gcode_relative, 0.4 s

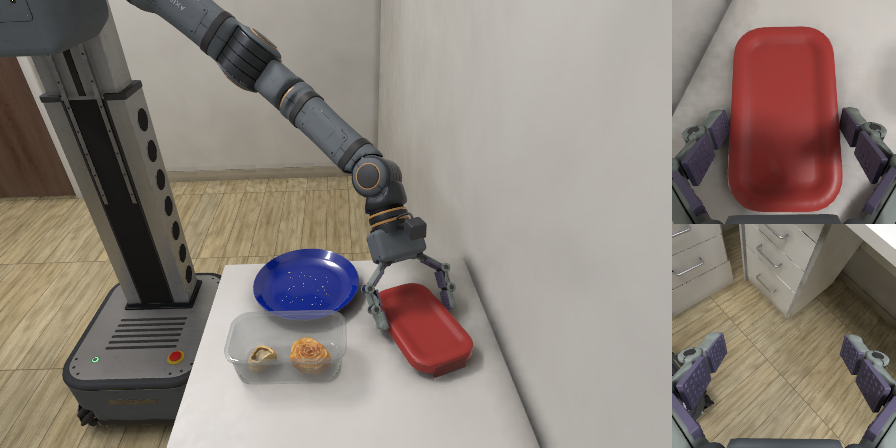R 453 -276 87, 62 47 -63, 70 -70 16, 106. L 484 712 16, 64 23 -73, 34 -94 0, 103. Camera 947 600 509, -83 -1 -56, 1 100 -3

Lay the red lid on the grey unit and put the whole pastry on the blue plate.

T1 G91 G1 X0.0 Y0.1 Z0.0
T2 G91 G1 X0.8 Y-0.3 Z1.2
